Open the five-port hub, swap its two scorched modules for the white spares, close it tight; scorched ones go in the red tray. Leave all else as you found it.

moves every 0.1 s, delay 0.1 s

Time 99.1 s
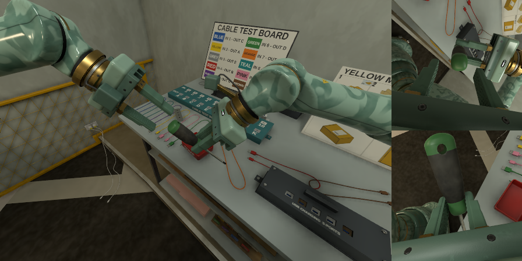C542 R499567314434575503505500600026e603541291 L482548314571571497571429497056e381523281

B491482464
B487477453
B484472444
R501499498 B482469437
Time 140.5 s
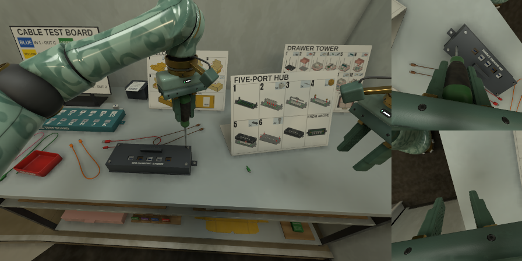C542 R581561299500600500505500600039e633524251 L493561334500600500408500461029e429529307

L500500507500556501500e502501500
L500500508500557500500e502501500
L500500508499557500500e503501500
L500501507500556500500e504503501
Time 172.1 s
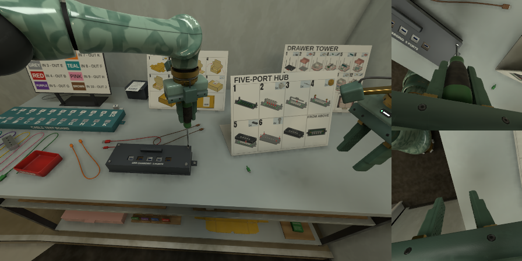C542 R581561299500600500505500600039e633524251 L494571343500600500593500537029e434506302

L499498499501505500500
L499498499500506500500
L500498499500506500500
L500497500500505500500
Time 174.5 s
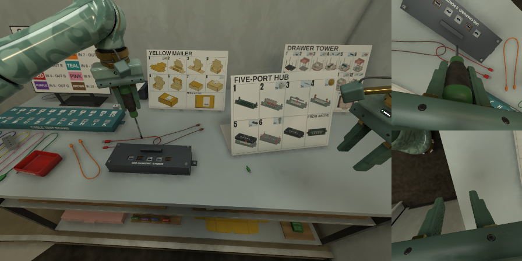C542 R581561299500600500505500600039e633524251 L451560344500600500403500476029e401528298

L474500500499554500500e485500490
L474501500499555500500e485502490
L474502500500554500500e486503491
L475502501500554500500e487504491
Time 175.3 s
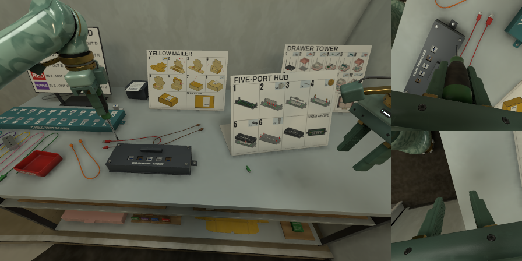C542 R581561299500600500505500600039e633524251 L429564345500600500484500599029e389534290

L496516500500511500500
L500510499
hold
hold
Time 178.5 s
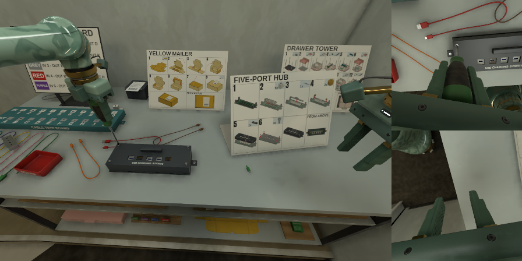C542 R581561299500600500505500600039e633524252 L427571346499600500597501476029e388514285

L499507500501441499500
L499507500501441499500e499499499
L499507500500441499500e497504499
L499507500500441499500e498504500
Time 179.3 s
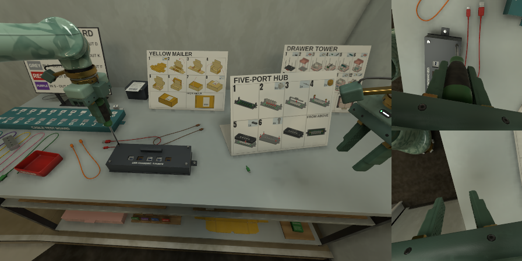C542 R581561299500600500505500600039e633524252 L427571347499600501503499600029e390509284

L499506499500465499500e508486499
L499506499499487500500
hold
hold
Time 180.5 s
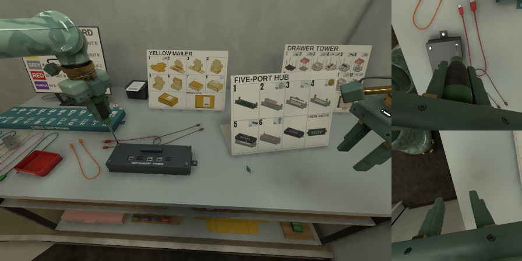C542 R581561299500600500505500600039e633524251 L427569346500600500546500589029e389510284

L500499499499554500500
L500500499500554500500
L500500500500554500500
L500500500499554500500
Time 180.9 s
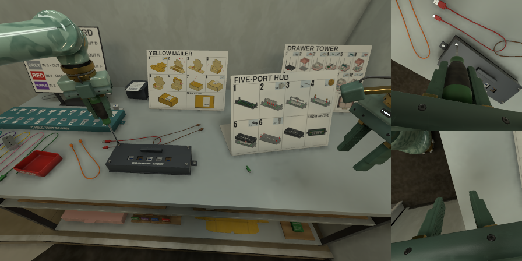C542 R581561299500600500505500600039e633524251 L427569346500600500597500525029e387516285

L500500499499554500500
L500499499500554500500
L500499499500554500500
L500500499500555501500
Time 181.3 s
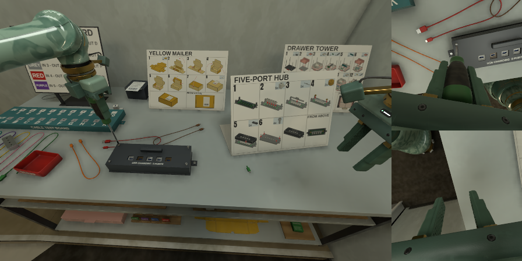C542 R581561299500600500505500600039e633524251 L427569346500600500583500445029e386521286

L500500500500554501500
L500499500500554500500
L500499499499554500500
L500500499499554500500e501506502
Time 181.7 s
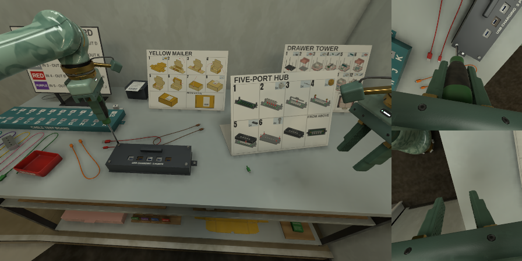C542 R581561299500600500505500600039e633524251 L427569346500600500515500401029e386527287

L501500500500554500500
L500499499500554500500
L500499499500555500500
L500500500500554500500
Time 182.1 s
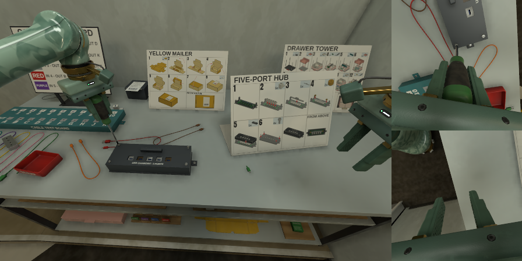C542 R581561299500600500505500600039e633524251 L427569346500600500436500423029e386531288

L500500499499554501500
L500499499499554501500
L500499500500554500500
L500500500499554500500e502506502
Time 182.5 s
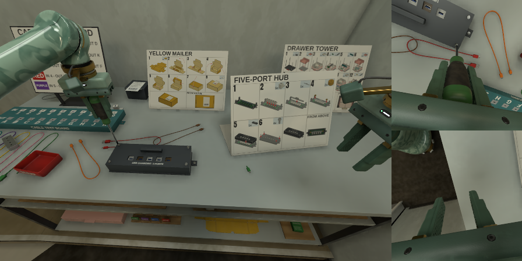C542 R581561299500600500505500600039e633524251 L427569346499600500400499496029e387536289

L500500499499554500500e500499500
L500499499499554500500e499498499
L500499499500554500500
L500499499500550500500
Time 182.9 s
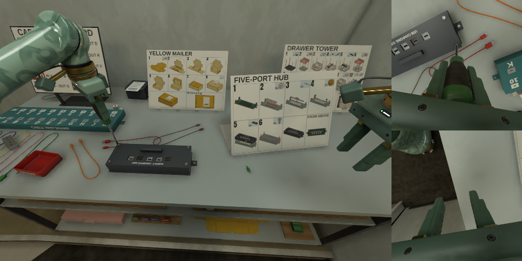C542 R581561299500600500505500600039e633524251 L427569346499600500430500571029e388537289

L500499500499531500500
L500499500499510500500
L500499499500502500500
hold
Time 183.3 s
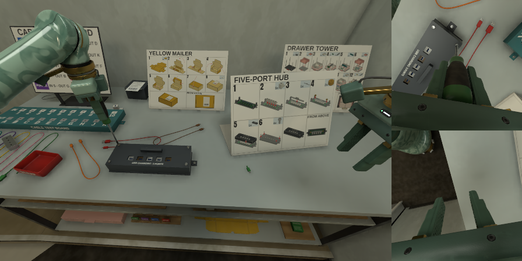C542 R581561299500600500505500600039e633524251 L427569346500600500462500592029e388540290

hold
L500502500
L500503501
L500505500
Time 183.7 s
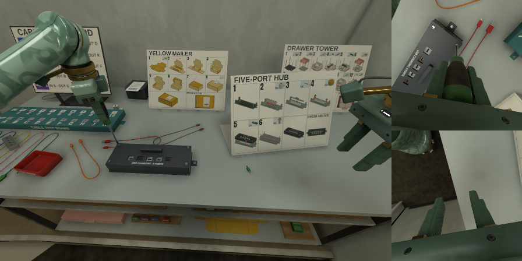C542 R581561299500600500505500600039e633524251 L427570346500600500462500592029e388541290

L500506500500496500500
L500504499500477500500
L500501499501456500500
L500501500501447500500
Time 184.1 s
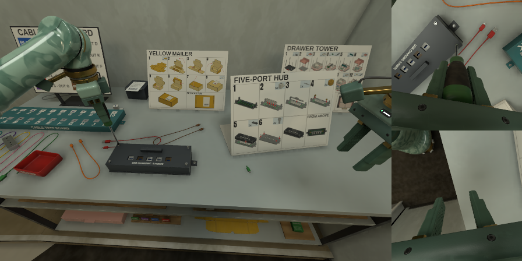C542 R581561299500600500505500600039e633524252 L427571346500600500440500580029e388541290

L500501500500445500500
L499501500500446500500
L499502499500446500500
L500502499500445500500
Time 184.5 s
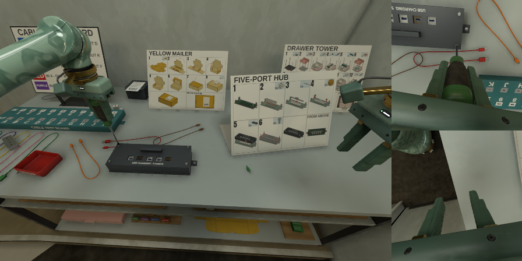C542 R581561299500600500505500600039e633524252 L427571346500600500400500509029e386535288

L500502499500445500500
L500502500500446500500
L500502500500446500500
L500502500500445500500
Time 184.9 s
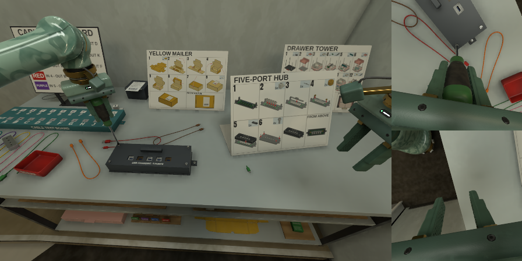C542 R581561299500600500505500600039e633524252 L427571346500600501427500432029e386529287

L500502500500445499500
L500502500500445499500
L501502500500446500500
L501502500500446500500
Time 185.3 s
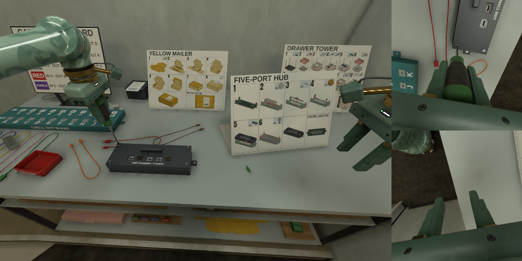C542 R581561299500600500505500600039e633524252 L427571347500600500503500400029e386524287

L501502500501446500500e501487498
L500502500501445499500
L500502500501445499500
L500502500500446499500
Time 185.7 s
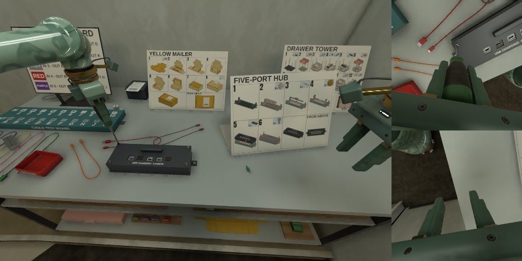C542 R581561299500600500505500600039e633524252 L427571347500600500577500436029e387519286

L500502500500446500500
L500502500501445500500e504486498
L500502500501446500500
L500502500501446500500e502492498
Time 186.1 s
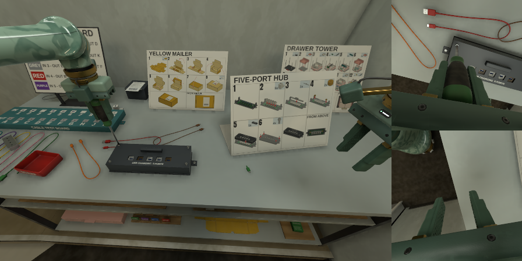C542 R581561299500600500505500600039e633524252 L427571347500600500599500514029e388513285

L500502500501446500500e501496499
L500502500501445500500e501499501
L500502500501445500500e499502500
L499502500501446500500
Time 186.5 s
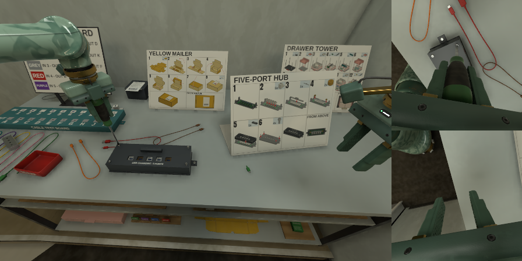C542 R581561299500600500505500600039e633524252 L427571346500600500555500583029e389511284

L499502500501447500500
L500502500500456500500
L500502500500464500500
L501502500500467500500e510483499
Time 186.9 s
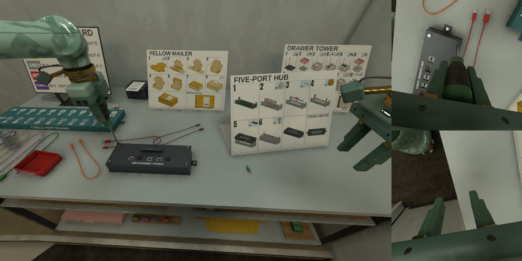C542 R581561299500600500505500600039e633524252 L427571346500600500485500599029e390507284

L501499500500477501500e514477498
L500493500
L500491500500513500500e498501499
L500495499500537500500e488519502
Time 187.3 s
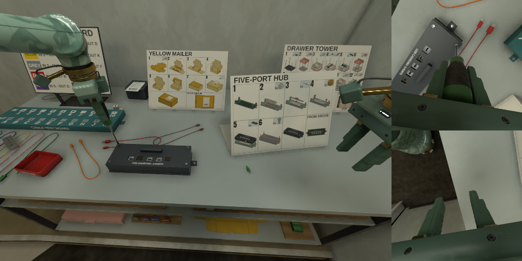C542 R581561299500600500505500600039e633524251 L427570347500600500461500592029e394501283

L500499499500550500500e485527503
L499500500500554500500
L500499500499554500500
L501499499499554500500
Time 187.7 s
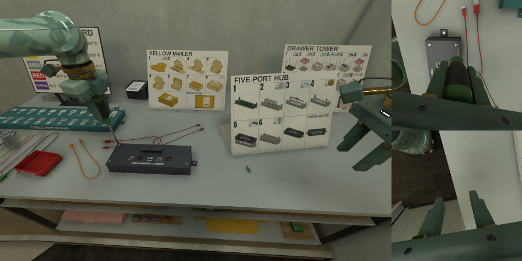C542 R581561299500600500505500600039e633524251 L427569346500600500536500593029e389509284

L500500499500554500500
L500500499500554500500
L500499499499554500500
L500499500499553500500
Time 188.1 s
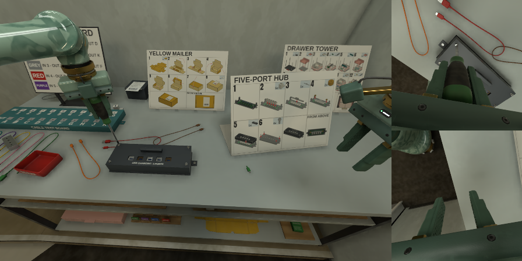C542 R581561299500600500505500600039e633524251 L427569346500600500593500536029e387516285

L500500500500553500500
L500500499500555500500
L500499499500554500500
L500499500500554501500
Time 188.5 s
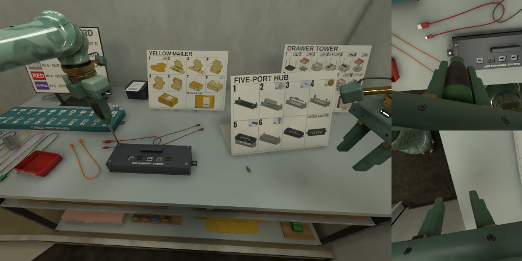C542 R581561299500600500505500600039e633524251 L427569346500600500589500455029e386521286

L500500500500554501500
L500500499499554500500
L500499499499555500500
L500499499500554500500e501507503
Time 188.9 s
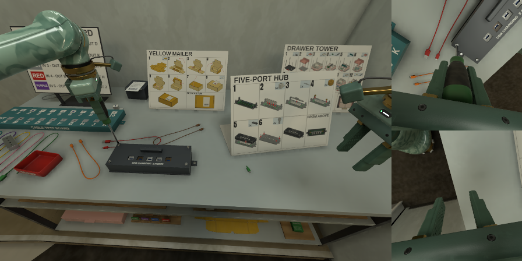C542 R581561299500600500505500600039e633524251 L427569346500600500527500404029e386527287

L501500499500554500500
L500499499500554500500
L500499500500554500500
L500500500499554501500
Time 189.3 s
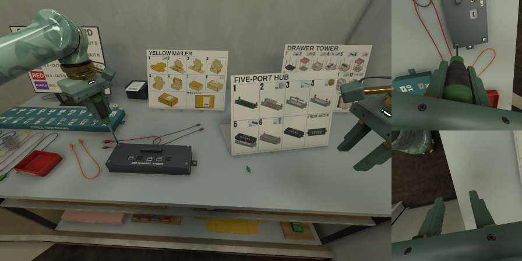C542 R581561299500600500505500600039e633524251 L427569346500600500446500416029e386531288

L500500499499554501500
L500499499500554500500
L500499499500554500500
L500500499499554500500e501505500
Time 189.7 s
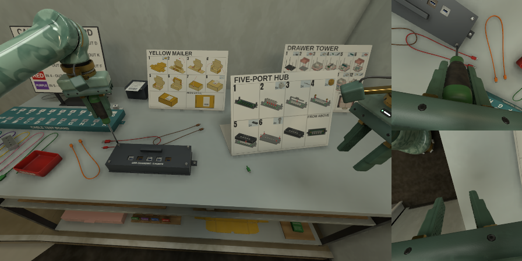C542 R581561299500600500505500600039e633524251 L427569346500600500401500483029e387536289

L500500500499554500500e501498501
L501499500500554500500e500499500
L500499499500555500500e499500499
L500499499499554500500
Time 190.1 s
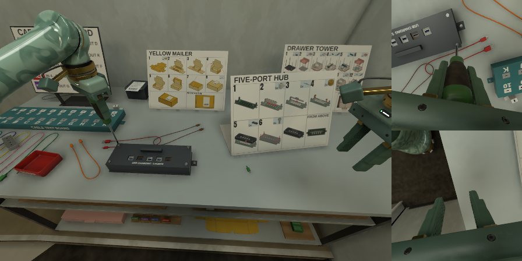C542 R581561299500600500505500600039e633524251 L427569346500600500422500562029e388538289

L500499499499539500500
L500500500500517500500
L500499500
hold
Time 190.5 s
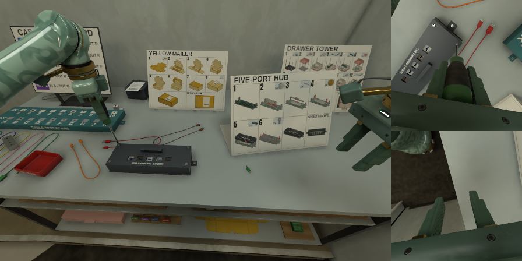C542 R581561299500600500505500600039e633524251 L427569346500600500458500591029e388540290

hold
L500500499
L500502499
L500504500
L500506500
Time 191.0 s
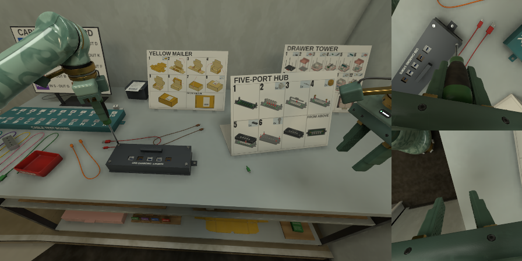C542 R581561299500600500505500600039e633524251 L427570346500600500458500591029e388540290

L500505499500485500500
L500502499500461500500
L500501499501447500500
L500501499500443500500
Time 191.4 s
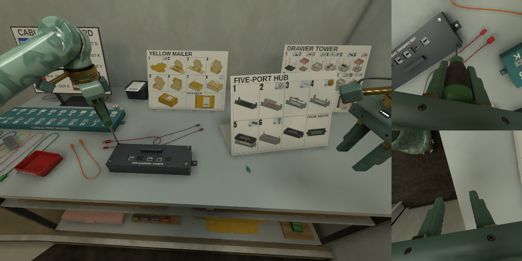C542 R581561299500600500505500600039e633524252 L427571346500600501427500568029e387539289

L500501500500442500500
L500501500500442500500
L500501499500442499500
L500501499500442499500
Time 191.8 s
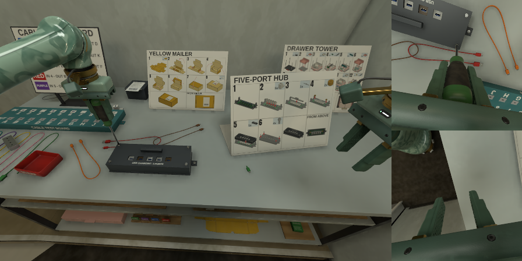C542 R581561299500600500505500600039e633524252 L427571346499600501401500485029e386533288

L500501499500442499500
L501501499500442500500
L501501500500442500500
L501501500500442499500
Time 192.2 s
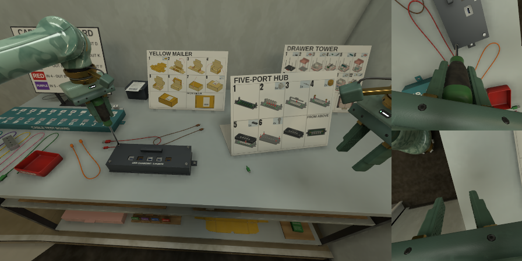C542 R581561299500600500505500600039e633524252 L427571346499600501449500414029e386527287

L501501500500442499500
L501501500500442499500
L501501500501443499500
L501501500501442499500
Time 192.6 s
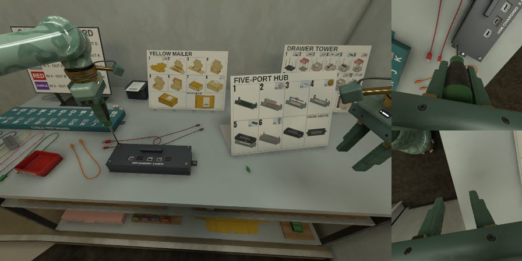C542 R581561299500600500505500600039e633524252 L427571347499600500535500406029e387522286

L500501500501443499500e503486498
L500501500501443499500
L500501500501442499500
L501501500501443499500
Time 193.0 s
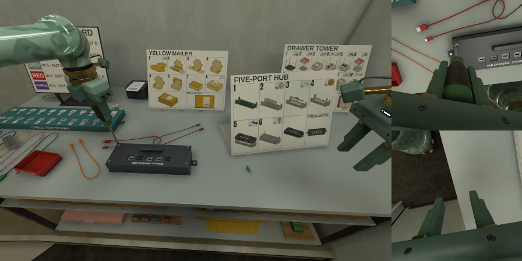C542 R581561299500600500505500600039e633524252 L427571346499600500595501469029e387515285

L500501501501442500500
L500501501501442500500
L500501501501442500500e500498499
L500501500501442500500e498503500
